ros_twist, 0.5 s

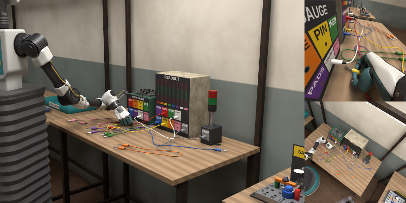R 459 -497 847, 33 -31 -89, -68 -73 0, 1, tips 18 34 105, 18 57 108, 6 44 67, -10 40 61, -21 40 55. Base. Camera -1393 -1387 1435, 91 37 -21, 38 -93 0

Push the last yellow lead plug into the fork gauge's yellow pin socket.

twist: {linear: {x: -0.046, y: 0.037, z: 0.039}, angular: {x: 0.00, y: 0.00, z: 0.00}}
gripper: {position: 0.000}
thumb: {thumb_x: 0.002, thumb_y: 0.005, thumb_z: -0.004}
index: {index_x: 0.002, index_y: -0.005, index_z: -0.003}
middle: {middle_x: 0.000, middle_y: 0.002, middle_z: -0.009}
ring: {ring_x: 0.001, ring_y: 0.003, ring_z: -0.008}
little: {little_x: -0.002, little_y: -0.001, little_z: -0.005}
cmd_vel: {linear: {x: 0.000, y: 0.000}, angular: {z: 0.000}}
